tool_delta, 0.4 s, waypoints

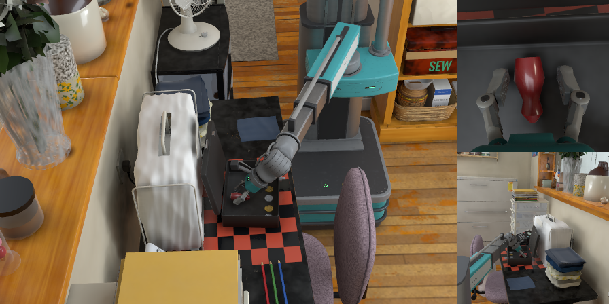R -47 1409 1311, -67 75 3, 6 1 100, 46. Camera 1431, -4 68 73, 100 5 0

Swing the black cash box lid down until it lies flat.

R569499422500502500500
